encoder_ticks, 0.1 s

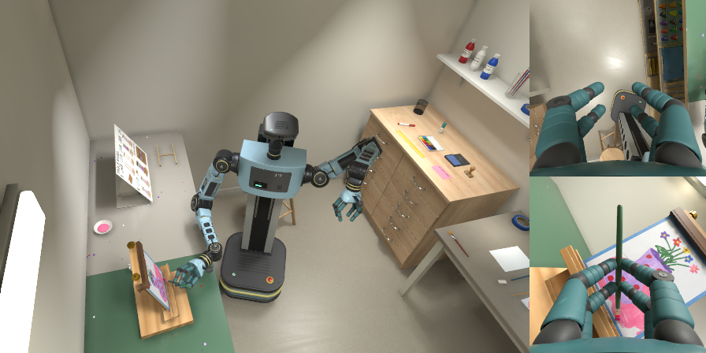R joints 14 22 -28 94 -65 -58 117, 622 -312 185, 85 -51 7, -33 -42 85, 1, tips 19 -7 131, 19 10 131, -19 10 130, -19 -8 130. L joints 32 131 4 119 -46 87 -50, 340 337 455, 31 0 -95, 26 -96 9, 36, tips 19 26 131, 19 -26 131, -19 -26 131, -19 26 131. Torso joints 699. Base. Camera 1331 -36 1589, -71 1 -70, -11 99 12
2203,2301,1735,3122,1306,1387,3383,1,19,-7,131,19,10,131,-19,10,130,-19,-8,130,2414,3535,2089,3406,1526,3033,1476,36,19,26,131,19,-26,131,-19,-26,131,-19,26,131,699,0,0,2048

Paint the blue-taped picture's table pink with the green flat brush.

2251,2267,1723,3061,1299,1396,3385,0,19,18,117,19,-30,97,-19,-29,101,-19,28,101,2414,3534,2089,3406,1526,3034,1476,36,19,26,131,19,-27,131,-19,-26,132,-19,26,131,699,0,0,2048
